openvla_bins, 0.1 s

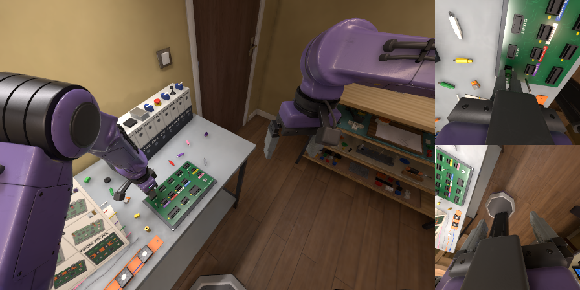R 171 13 399, 0 68 74, 100 -3 3, 94. L -266 192 677, 0 68 73, 79 45 -42, 12. Base. Camera 1544, 0 -68 -74

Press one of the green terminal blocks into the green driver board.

128 128 128 128 128 128 255 128 129 129 128 128 128 0 128 128 128
